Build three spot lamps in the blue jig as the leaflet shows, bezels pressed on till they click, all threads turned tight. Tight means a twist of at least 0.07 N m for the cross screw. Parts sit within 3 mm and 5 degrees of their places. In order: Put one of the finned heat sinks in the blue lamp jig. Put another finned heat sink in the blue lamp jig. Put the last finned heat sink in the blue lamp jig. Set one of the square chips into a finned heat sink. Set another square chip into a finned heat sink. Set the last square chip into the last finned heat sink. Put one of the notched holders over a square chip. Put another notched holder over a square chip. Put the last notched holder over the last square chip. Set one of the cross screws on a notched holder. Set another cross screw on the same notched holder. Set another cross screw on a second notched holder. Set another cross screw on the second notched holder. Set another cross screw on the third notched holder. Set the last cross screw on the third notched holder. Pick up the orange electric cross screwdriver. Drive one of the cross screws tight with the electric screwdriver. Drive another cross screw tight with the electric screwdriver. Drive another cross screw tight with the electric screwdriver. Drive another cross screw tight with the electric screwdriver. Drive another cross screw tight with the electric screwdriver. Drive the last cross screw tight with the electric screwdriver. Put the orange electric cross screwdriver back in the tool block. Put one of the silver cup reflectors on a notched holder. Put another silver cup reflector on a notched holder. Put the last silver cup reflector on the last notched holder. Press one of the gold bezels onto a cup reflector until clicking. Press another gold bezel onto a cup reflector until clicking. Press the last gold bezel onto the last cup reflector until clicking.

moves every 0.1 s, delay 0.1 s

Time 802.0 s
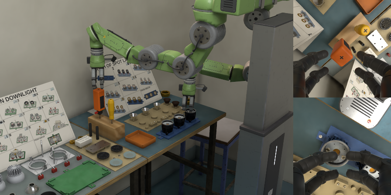C523 R552728749500600500478500402013t518486631i518514631m482514631r482486631e626667725 L442683726500600500505500400052t518534647i518466647m482466646r482534647e505637686

R456508516
R465514513
R477520508
R489520504
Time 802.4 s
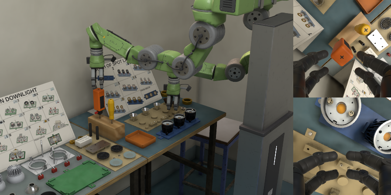C523 R534732756501600499478500402013t518486631i518514631m482514631r482486631e607668731 L441684726500600500505500400052t518534647i518466647m482466646r482534647e505637686

R497514501
R501507500
R502503499 L502499500
hold
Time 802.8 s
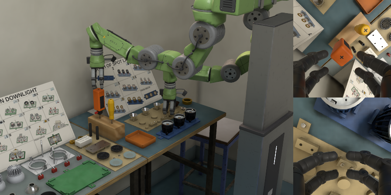C523 R531738758500600500478500402013t518486631i518514631m482514631r482486631e603669733 L441683726500600500505500400052t518534647i518466647m482466646r482534647e505637685

hold
hold
R501502500
R501505500
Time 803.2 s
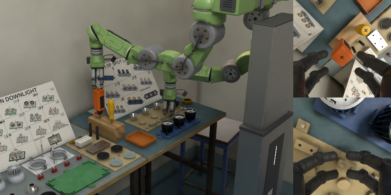C523 R531739757500600500478500402013t518486631i518514631m482514631r482486631e604670732 L441683726500600500505500400052t518534647i518466647m482466646r482534647e505637686

R501508500
R502510500
R501508500
R501505500
